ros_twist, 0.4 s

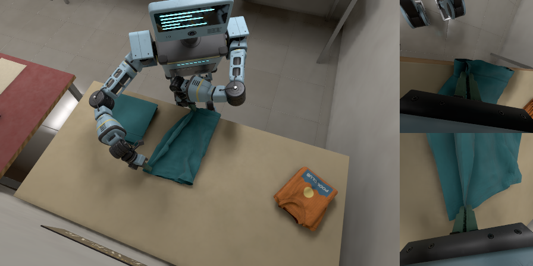R 618 -316 38, 25 45 -86, 42 75 51, 3. L 295 -30 36, 18 33 -93, 46 81 37, 4. Base. Camera 1068 -86 1239, -45 5 -89, 16 99 -3

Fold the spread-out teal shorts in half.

right_twist: {linear: {x: -0.015, y: -0.030, z: -0.011}, angular: {x: 0.25, y: -0.14, z: 0.00}}
right_gripper: {position: 0.005}
left_twist: {linear: {x: -0.006, y: -0.009, z: -0.007}, angular: {x: 0.12, y: -0.05, z: 0.00}}
left_gripper: {position: 0.002}
cmd_vel: {linear: {x: 0.000, y: 0.000}, angular: {z: 0.000}}
